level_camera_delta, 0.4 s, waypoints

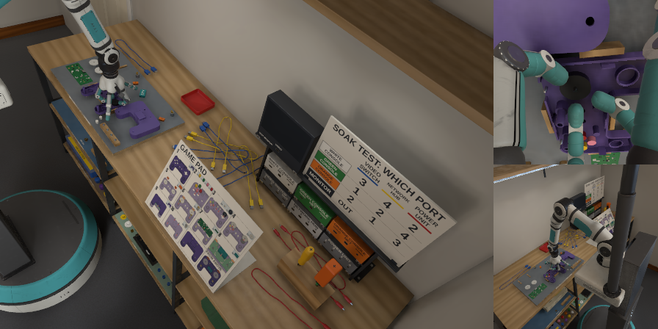R -386 1146 1177, 0 100 0, -94 0 34, 36, tips 0 -26 133, 107 -35 134, 15 21 132, -15 21 133, -111 -36 131. Base. Camera 1983, 13 78 62, 99 -17 0

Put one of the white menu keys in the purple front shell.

R500496500500500500501t500500500i502499498m500500500r500500500l499500499 B500500500
